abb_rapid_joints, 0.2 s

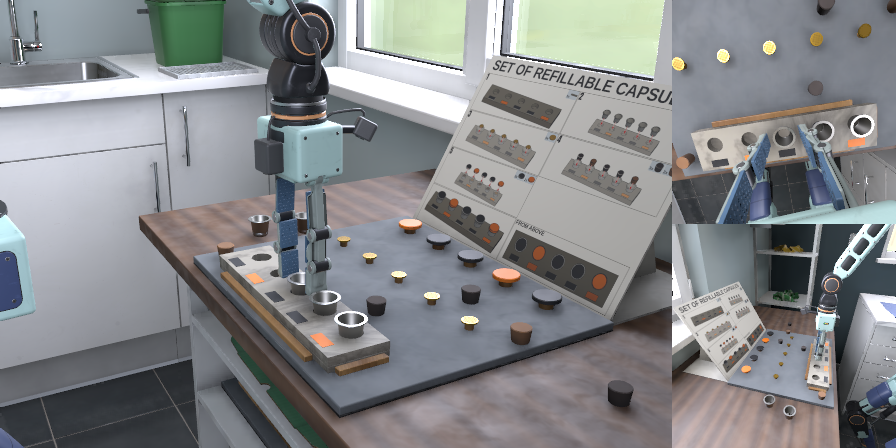R joints 14 27 4 125 -4 29 -7, 414 -74 62, 0 0 -100, -1 -100 0, 51. Torso joints 352. Camera -34 -797 424, 53 77 -34, 82 -57 0
MoveAbsJ [14.1,26.9,3.8,124.6,-3.8,28.6,-7.1], vmax, fine, tool0;
g_MoveTo 50.7;
Set_torso [352.3];

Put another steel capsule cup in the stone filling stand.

MoveAbsJ [13.0,25.1,4.0,123.8,-3.5,31.1,-6.0], vmax, fine, tool0;
